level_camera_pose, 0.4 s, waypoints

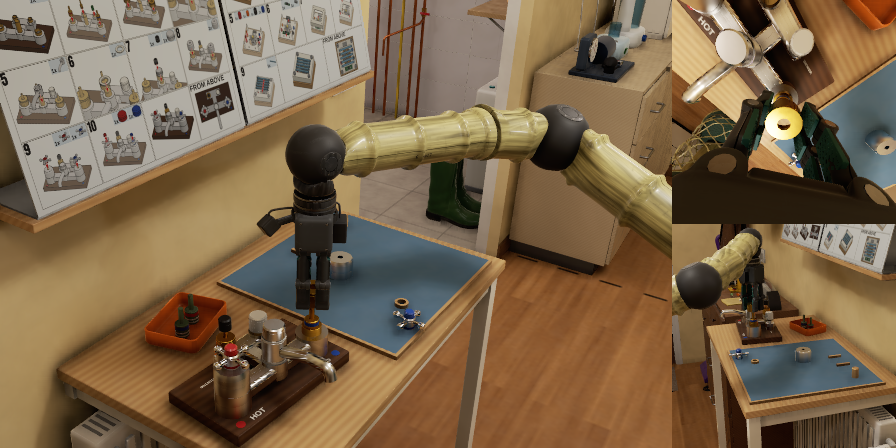R -17 641 1003, 0 100 0, 0 0 100, 38. Base. Camera 781, 1 46 89, 100 -3 0
R496660501500600500500500600038 B500500500

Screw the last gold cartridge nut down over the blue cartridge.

R496666501500600500496500600029
